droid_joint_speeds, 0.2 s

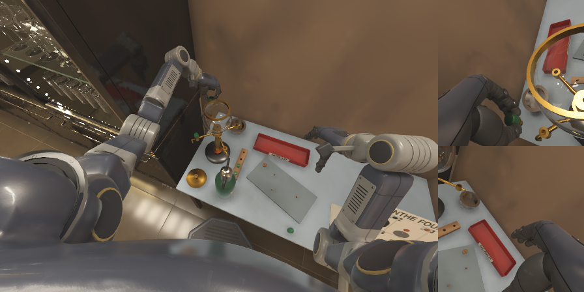R joints 49 22 -37 129 27 -108 -4, 403 -233 425, 0 0 -100, 98 20 0, 96, tips 15 -12 123, 21 106 124, 4 106 125, -13 107 122, -28 104 102. L joints 18 59 -31 43 58 -77 -59, 655 166 337, 0 0 -100, -50 87 0, 11, tips 13 -31 124, 23 -55 125, 7 -60 125, -10 -43 56, -22 -42 51. Torso joints 780. Base. Head 12 60. Camera 100 14 885, 49 10 -87, 21 -98 0

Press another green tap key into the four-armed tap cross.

[0.00, -0.01, 0.00, -0.01, -0.01, 0.02, -0.01, 0.00, 0.000, 0.000, 0.000, 0.000, 0.000, 0.000, 0.000, 0.000, 0.000, 0.000, 0.000, 0.000, 0.000, 0.000, 0.000, 0.00, -0.10, -0.05, -0.34, 0.17, 0.11, -0.65, 1.00, 0.000, 0.000, 0.000, 0.000, 0.000, 0.000, 0.000, 0.000, 0.000, 0.000, 0.000, 0.000, 0.000, 0.000, 0.000, 0.003, 0.000, 0.000, 0.00, 0.00, 0.00]
